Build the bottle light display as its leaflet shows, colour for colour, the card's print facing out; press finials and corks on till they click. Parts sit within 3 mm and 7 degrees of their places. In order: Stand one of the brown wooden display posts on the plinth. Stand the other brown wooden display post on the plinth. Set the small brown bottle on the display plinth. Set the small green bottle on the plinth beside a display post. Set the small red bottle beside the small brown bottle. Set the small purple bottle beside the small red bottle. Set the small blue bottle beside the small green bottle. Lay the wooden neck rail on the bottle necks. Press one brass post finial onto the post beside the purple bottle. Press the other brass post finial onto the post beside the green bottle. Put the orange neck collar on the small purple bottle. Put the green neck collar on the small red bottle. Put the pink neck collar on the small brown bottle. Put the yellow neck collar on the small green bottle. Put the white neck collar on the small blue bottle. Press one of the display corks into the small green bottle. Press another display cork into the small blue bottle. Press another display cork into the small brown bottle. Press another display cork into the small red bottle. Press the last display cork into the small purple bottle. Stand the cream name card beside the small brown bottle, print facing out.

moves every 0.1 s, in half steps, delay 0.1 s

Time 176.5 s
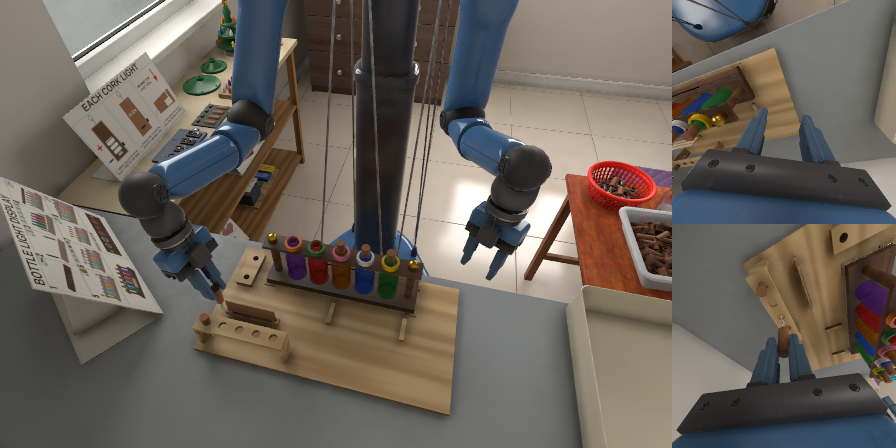C547 R442664363529594483550500587018e454627446 L568669374486598485572500431046e572637458

R574472560
R581482564
R583488565
R583490565
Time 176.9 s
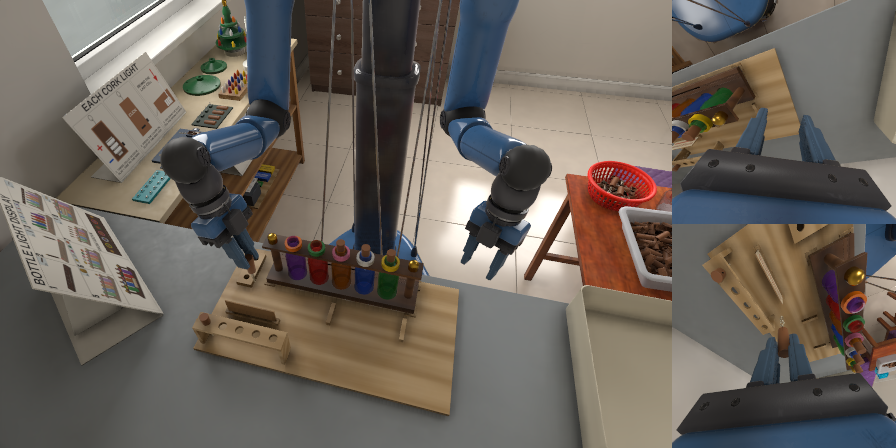C547 R460659377529594483550501587018e462633459 L569669374486598485572500431046e572637458

R582492563
R582494563
R578494559
R568494553
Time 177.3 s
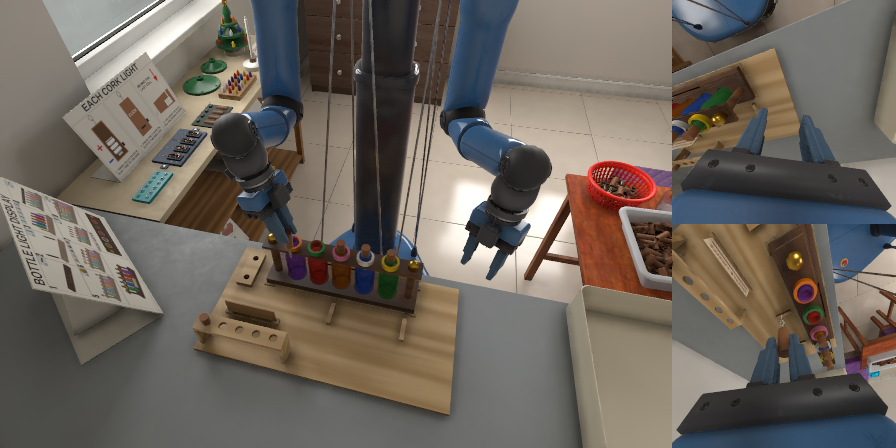C547 R477657391529594483550500587018e467636473 L569669374486598485572500431046e572637458

R552496538
R534498525
R519500515
R511502508
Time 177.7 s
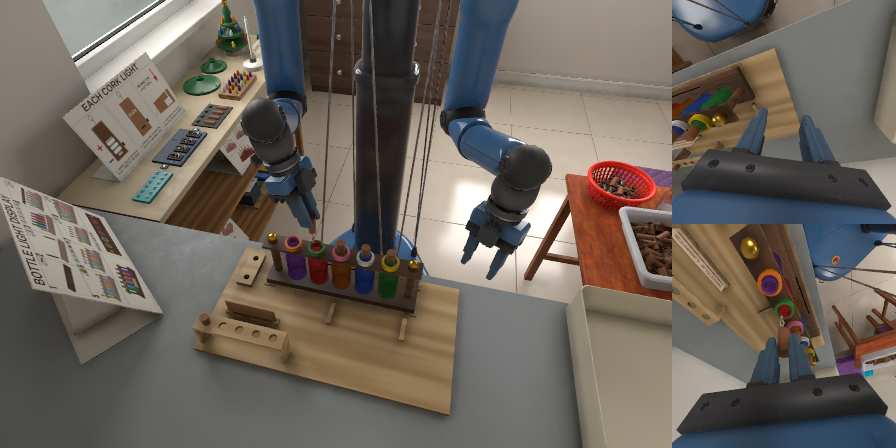C547 R486657397530594483550500587018e468636479 L569668374486598485572500431046e572637458

hold
hold
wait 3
R500504500
R500510500
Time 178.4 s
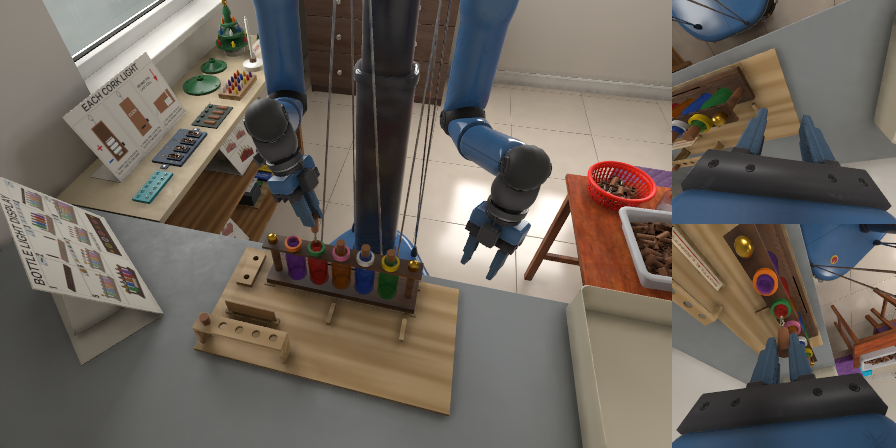C547 R486657397530594483550500587018e468636479 L569669374486598485572500431046e572637458

R500518500
R500524500
R499534503
R499544503
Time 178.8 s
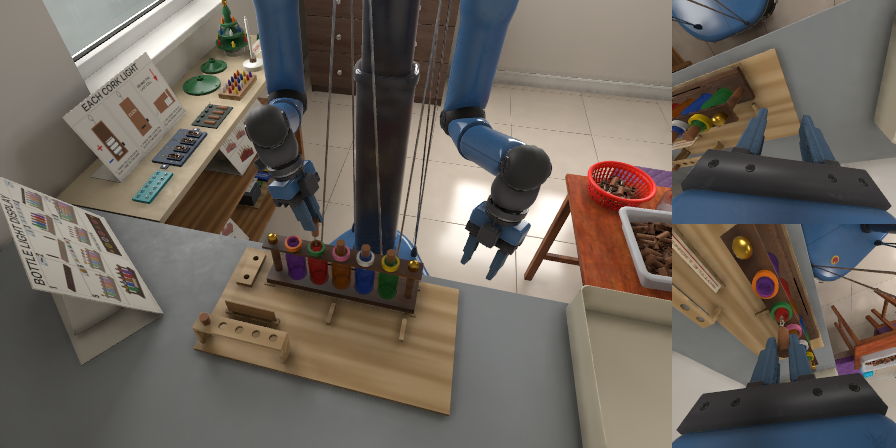C547 R486662397530594483550500587018e468637482 L569669374486598485572500431046e572637458

R500538500
R500530500
R500526500
R500524500
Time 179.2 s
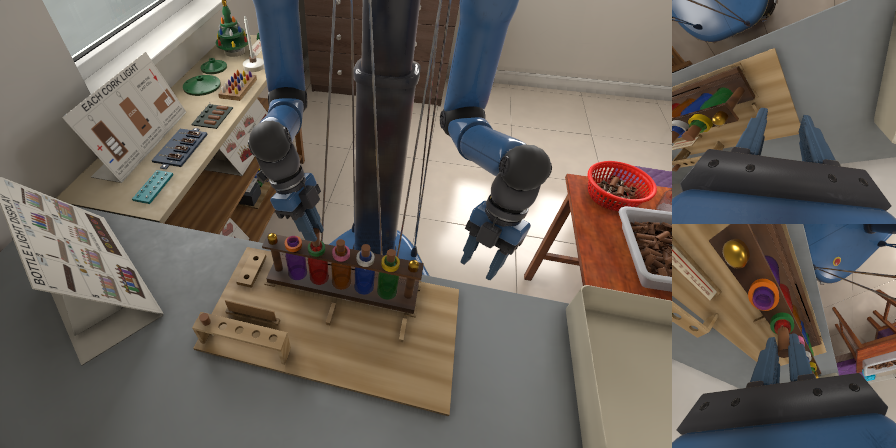C547 R486670397530594483550500587018e468637484 L569668374486598485572500431046e572637458

R500524500
R500522500
R500520500
R499524503
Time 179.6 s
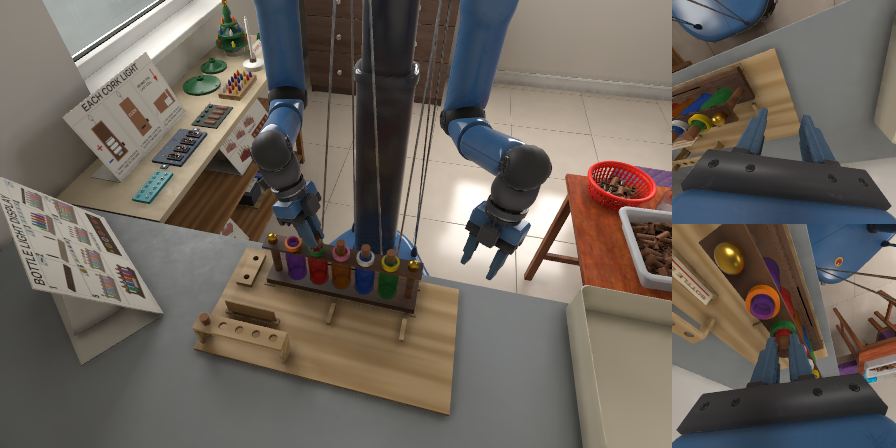C547 R486673397530594482550500587018e468636485 L569668374486598485572500431046e572636458

R499524503
hold
R500512500
R499504503
